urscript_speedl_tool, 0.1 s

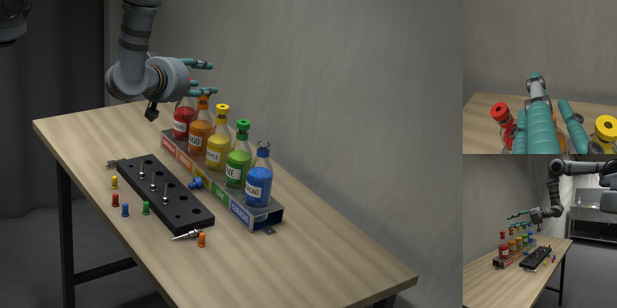R -10 640 1488, 52 30 80, 81 -48 -35, 52. Camera 883, 4 49 87, 100 -9 0

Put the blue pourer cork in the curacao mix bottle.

speedl(in_tool([0.110, 0.040, -0.028, 0.17, -0.09, -0.40]), a=5)
rq_move(152)
